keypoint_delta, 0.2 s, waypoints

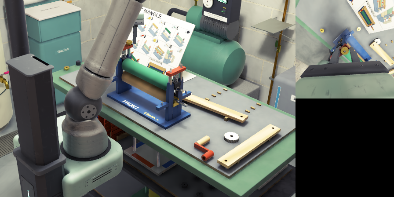R -60 664 1624, -1 100 -1, 99 1 12, 33. Base. Camera 904, 1 50 87, 100 -2 0

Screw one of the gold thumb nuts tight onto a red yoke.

R500500500533500504467500496 B500500500
